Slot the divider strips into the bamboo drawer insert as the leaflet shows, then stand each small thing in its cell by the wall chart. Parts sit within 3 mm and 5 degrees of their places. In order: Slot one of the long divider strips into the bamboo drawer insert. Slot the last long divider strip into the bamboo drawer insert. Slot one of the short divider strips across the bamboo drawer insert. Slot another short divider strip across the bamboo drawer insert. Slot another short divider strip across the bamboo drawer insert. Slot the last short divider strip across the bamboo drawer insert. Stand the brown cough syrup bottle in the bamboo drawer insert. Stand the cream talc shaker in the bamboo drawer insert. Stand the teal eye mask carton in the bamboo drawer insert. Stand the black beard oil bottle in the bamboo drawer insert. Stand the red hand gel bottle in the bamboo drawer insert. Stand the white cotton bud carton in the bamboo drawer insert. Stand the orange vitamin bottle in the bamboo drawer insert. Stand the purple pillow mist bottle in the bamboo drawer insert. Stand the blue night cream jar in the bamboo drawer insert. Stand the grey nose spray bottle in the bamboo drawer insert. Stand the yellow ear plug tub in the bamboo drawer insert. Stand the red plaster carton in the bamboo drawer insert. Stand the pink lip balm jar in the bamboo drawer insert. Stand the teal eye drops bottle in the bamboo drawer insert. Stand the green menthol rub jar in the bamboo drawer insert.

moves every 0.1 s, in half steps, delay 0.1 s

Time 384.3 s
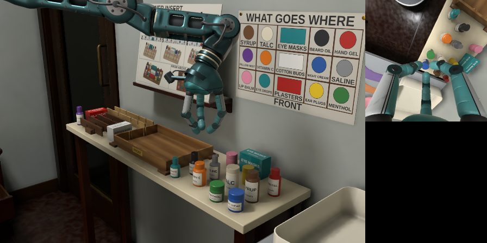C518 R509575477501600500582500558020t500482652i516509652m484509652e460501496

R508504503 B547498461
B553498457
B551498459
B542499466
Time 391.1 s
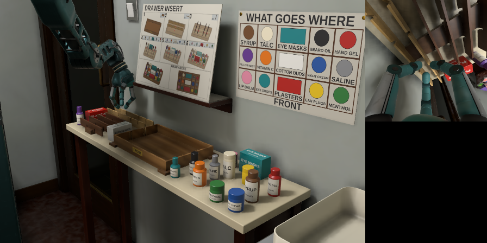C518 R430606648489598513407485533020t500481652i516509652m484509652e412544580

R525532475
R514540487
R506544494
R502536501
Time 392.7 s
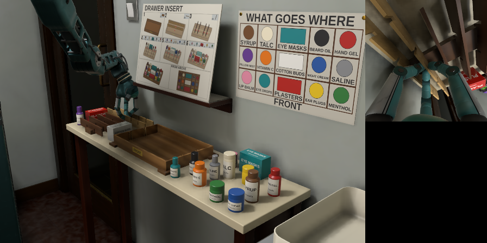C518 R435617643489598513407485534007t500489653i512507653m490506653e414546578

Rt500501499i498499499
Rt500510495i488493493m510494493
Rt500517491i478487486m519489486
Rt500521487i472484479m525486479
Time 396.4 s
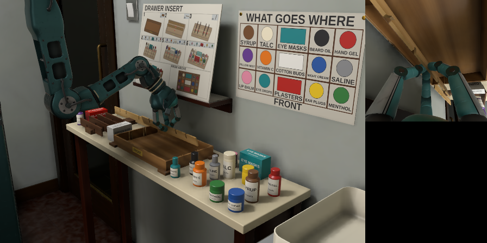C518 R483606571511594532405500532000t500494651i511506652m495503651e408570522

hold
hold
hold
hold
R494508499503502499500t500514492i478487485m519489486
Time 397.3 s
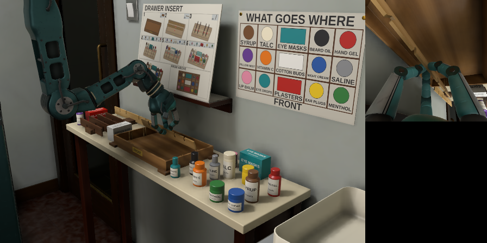C518 R482608571512594533406500534001t500493651i511506652m494503651e405570521

R502504501502498501500t500507496m510494493
R504502502i487493493m510494494
Rt500506497m509495494
R503500499i488493493
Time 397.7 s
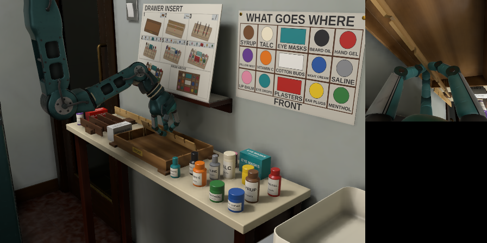C518 R482610571511594534406500533002t500493651i511507653m494503652e405570521

R502502496498502499500
R501504498i488493494
R500504500496502498500t500505497m509495495
R498504499498500499500i489493494
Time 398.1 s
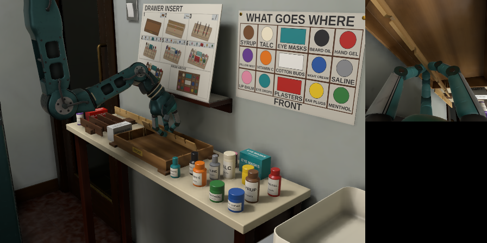C518 R482610571512594533406500534002t500493651i511507653m494504652e406570521

R498504499498498499500m508495495
R498504499
R498504499498498499500
R501502503
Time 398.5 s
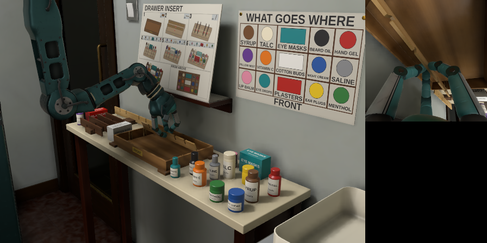C518 R482610571513594532406502533002t500492651i512507653m494504652e405570521

R503504506500500500500
R505506507
R506508506
R504508505
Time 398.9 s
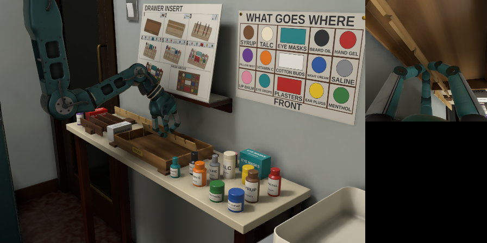C518 R482611571513594531406502533002t500492651i511507653m494503652e406570521

hold
hold
hold
hold
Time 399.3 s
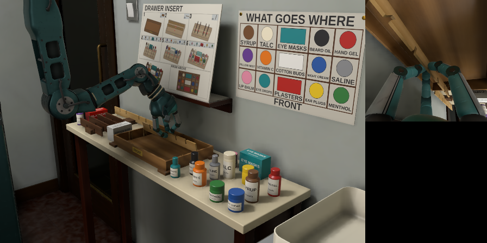C518 R483611572513594531406502533002t500492651i511507652m494504652e406570522

R501494503t500510495i483490490m515492490
R501484503t500517489i475485482m523487482
R504476502t500518489i473485481m524486481
R500476500
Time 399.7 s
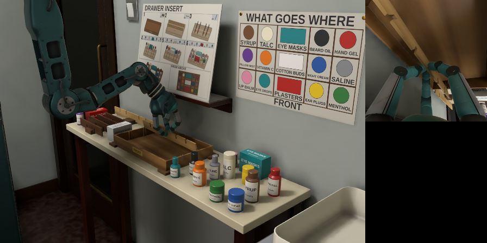C518 R483609572513594531406502533001t500493651i511506652m494503651e407570522

R500484500i473485481
hold
hold
hold
R498498504
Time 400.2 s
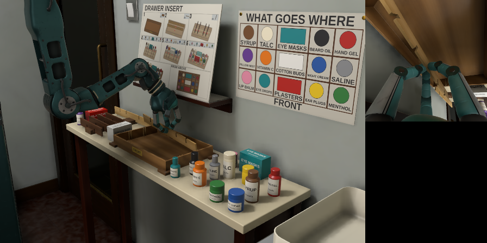C518 R483607571513594531406502533000t500493651i511506652m495503651e407570522

hold
hold
hold
R495500504496500495500t500514492i477487485m519489486
R493502505492500494500t500511494i481489488m516491489
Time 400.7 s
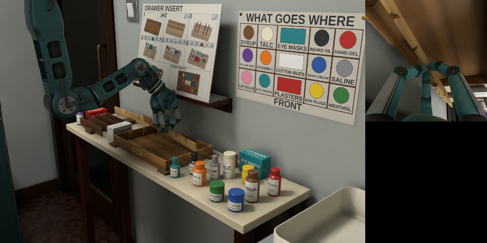C518 R483607571513594531406502533000t500493651i511506652m495503651e407570522

R493502505489500494500t500510495i483490490m514492491
R495502502489500494500t500508496i485491491m512493492
R497506501t500507496i486492492m511494493
R498510499m510494493
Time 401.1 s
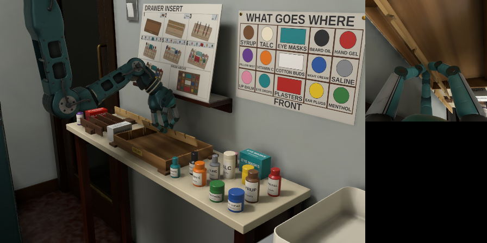C518 R482607572517595525406508533001t500493651i511507653m494503652e407570522

R500508500t500506497i487492493m510494494
R502504501499498502500i487493493m509495494
R504502502i488493493
Rt500505497
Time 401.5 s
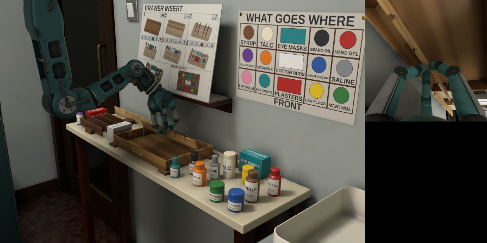C518 R482609572516596524406508532002t500493651i512507653m494503652e407570522

R503502499
R502502496501502498500m508495495
R501504498499502497500i488493494
R500504500
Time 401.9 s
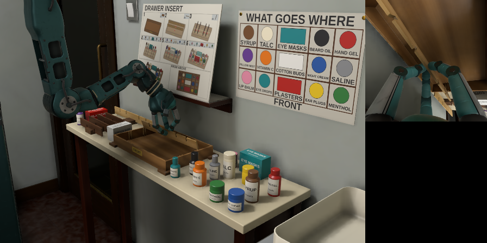C518 R483609572516596524406508533002t500493651i512507653m494503651e407570522

R499504502496500498500
R498502499498498499500
R496502498498498499500
hold
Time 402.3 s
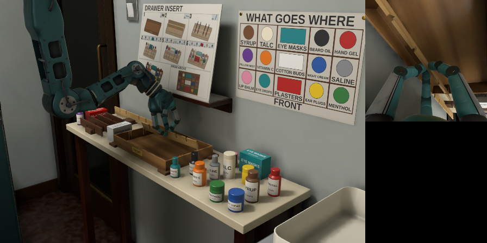C518 R483610572518596523406510532002t500493651i512507653m494503651e407570522

R499504502
R500506504
R502508505
R503510506i489493494
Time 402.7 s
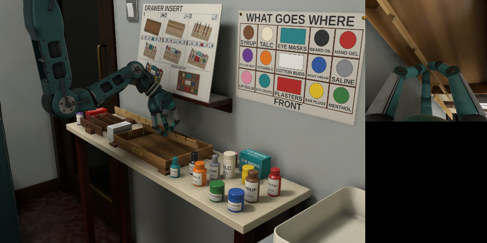C518 R482610572518596522406510532002t500493651i512507653m494503651e406570522

hold
hold
R501508503
hold
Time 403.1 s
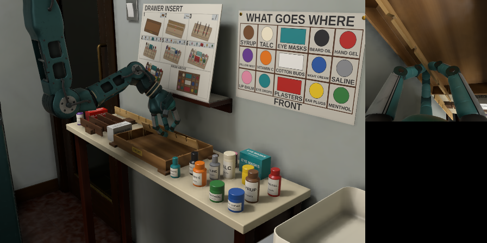C518 R483610572518596522406510532002t500493651i512507653m494503651e407570523

hold
R501496503t500510494i482490489m514492490
R501486503t500517490i474485482m522487483
R503478504t500518489i473484480m523486481
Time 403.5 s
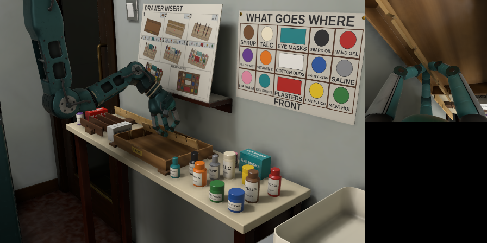C518 R483610572518596522406510532002t500493651i511507653m494503651e407570523

R502476501
hold
R499494497
hold
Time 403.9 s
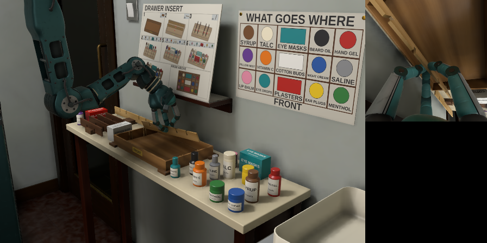C518 R483606573518596522406510532000t500494651i511506653m495503651e408570523

R500500500
hold
hold
hold
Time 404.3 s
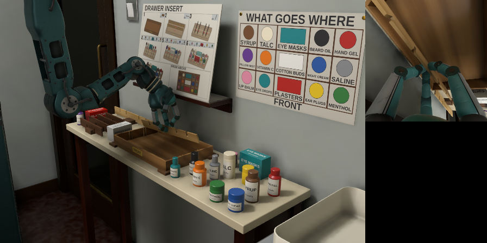C518 R483606573518596522406510532000t500494651i511506653m495503651e408570523

R497504496504504502500t500514492i477487484m519489486
R495508493507508504500t500511494i480489487m516491489
R493510492509508505500t500509495i483490489m514492491
R494508494509506505500t500508495i484491490m512493492
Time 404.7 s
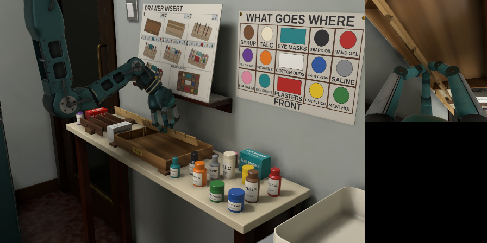C518 R482607572517595525407507535001t500493651i511506653m494503651e407570523

R496508495t500507496i486492491m511494493
R499510497t500507497i487492492m510494494
R500508500t500506497m509495494
R502504501i488493493
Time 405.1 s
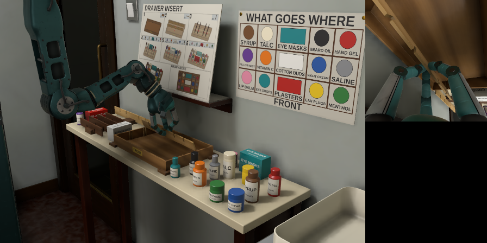C518 R481609571516595527407505537002t500493651i512507653m494503651e406570521

R504502502500498500500
R505502503m509495495
R504502500500500500500t500505497
R504502497500502500500m508495495
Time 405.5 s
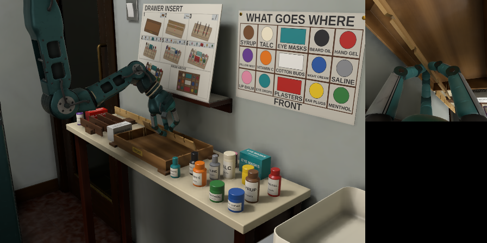C518 R482610571516595528407505537002t500493651i512507653m494503651e406570522

R501504498i488493494
R498504499499500497500
R498504499497500496500t500505498
R496502498
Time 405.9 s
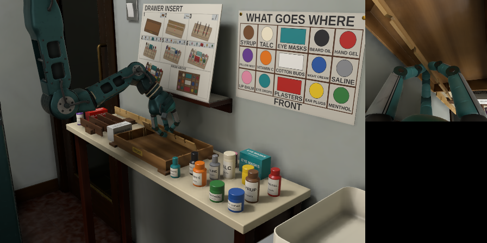C518 R482610571516595527407505537002t500493651i512507653m494503651e406570522

R496502498498498499500
R496502498
R501502503
R503504506
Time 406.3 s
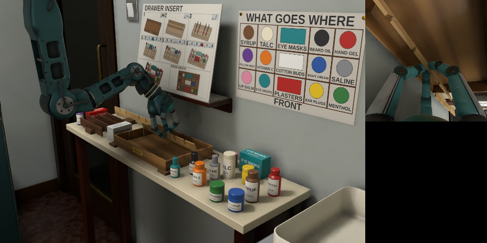C518 R482611571517595526407507536002t500493651i512507653m494503651e405570521

R505506507
R506506506i489493493
hold
hold
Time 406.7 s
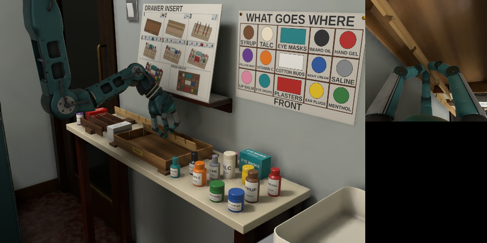C518 R483611572517595526407507536002t500493651i512507653m494503651e406570522

R503504504
hold
hold
hold
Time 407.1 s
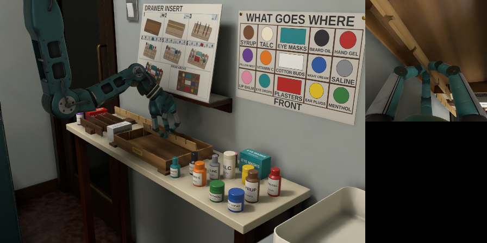C518 R483612572517595526407507536002t500492651i512507653m494503651e406570522

R504512502
R505522503
R504528502
R502528501
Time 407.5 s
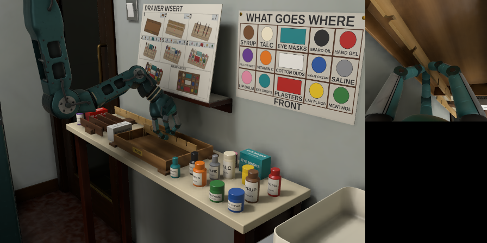C518 R483614572517595526407507536002t500492651i512507652m494504651e407570522

R500522500
R500514500
R500508500
hold
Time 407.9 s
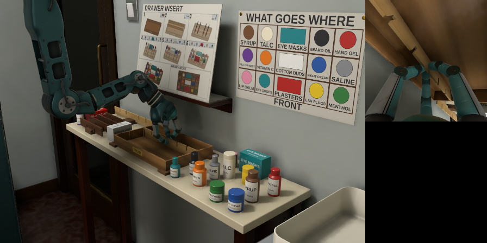C518 R484618573517595526407507536002t500492651i512507652m494504652e406570522

hold
R498502499
Rt500502498i492495496m504498497
R496500498t500495500i499499499m497502500
Rt500490501i503502500m492505501
Rt500490501i504502500m491505501
R498496499t500495501i502501500
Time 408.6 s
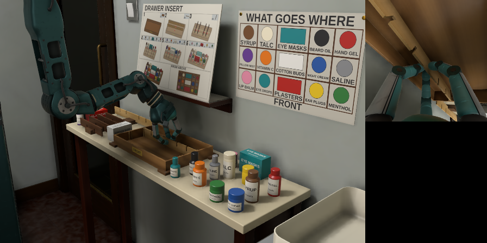C518 R483618572517595526407507536008t500488652i513507652m491505652e406570522

R496476498t500497500i503502500m494503500
R492458498t500499500m498501500
R485452508504500502500i501501500
R477458522505500503500
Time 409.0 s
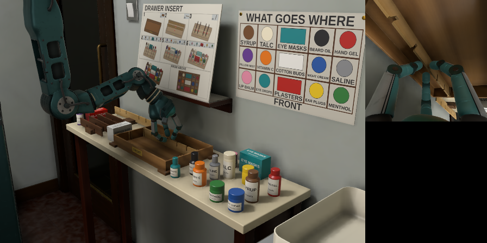C518 R482614572517595526407507536021t500482652i516509652m483510652e406570521

R460470549510500503500
R446482573514500503500
R434490587517498507500
R431494592516498508500
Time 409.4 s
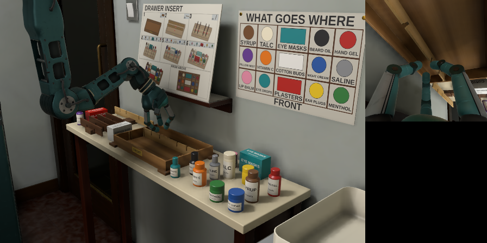C518 R474607581516593532407503537021t500481652i516509652m484510652e405570522

R431498592513498509500
R429500591511500510500
R426500590504500509500
R422498588497498505500
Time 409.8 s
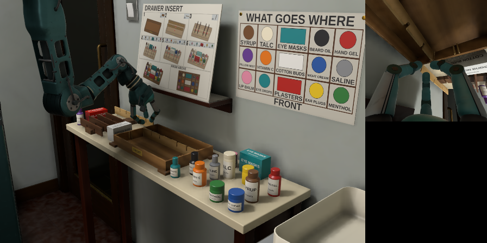C518 R459606600510591541407494536021t500481652i516509652m484510652e407569526

R418500586491498504500
R417500585485498503500
R422500588480498503500
R429500591480496503500
